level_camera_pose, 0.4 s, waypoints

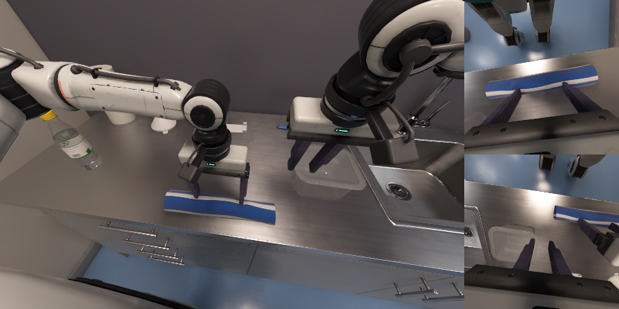R 158 270 238, 4 97 25, -99 0 15, 36. L -35 377 224, 0 100 0, -99 0 16, 110. Base. Camera 1350, 0 71 71, 100 0 0
R539568310504597525401500515036 L491594306500600500401500516110 B500500500

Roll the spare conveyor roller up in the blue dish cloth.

L490595297500600500401500516110
